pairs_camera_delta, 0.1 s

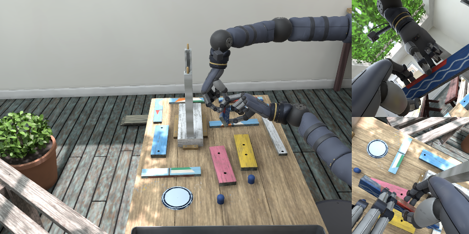R 161 -36 1115, 53 83 19, -83 45 33, 15, tips 15 32 124, 24 62 125, 6 61 125, -10 40 66, -22 39 59. L 167 -9 1066, -83 45 32, 52 83 19, 32, tips 15 -21 124, 23 -69 125, 6 -69 125, -10 -42 56, -22 -41 51. Base. Camera 779, -5 -85 -53

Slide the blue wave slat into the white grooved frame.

R: position x=+4 y=+7 z=+2 rotation rx=+0.0 ry=-0.1 rz=+0.2 grip=-7 thumb thumb_x=+0 thumb_y=+4 thumb_z=+0 index index_x=+0 index_y=-4 index_z=+0 middle middle_x=+0 middle_y=-5 middle_z=+0 ring ring_x=+0 ring_y=+0 ring_z=+0 little little_x=+0 little_y=+0 little_z=+0 | L: position x=+0 y=+0 z=+0 grip=-15 thumb thumb_x=+3 thumb_y=-28 thumb_z=-8 index index_x=-2 index_y=+14 index_z=-4 middle middle_x=-1 middle_y=+13 middle_z=-5 ring ring_x=+0 ring_y=+0 ring_z=+0 little little_x=+1 little_y=+1 little_z=+1
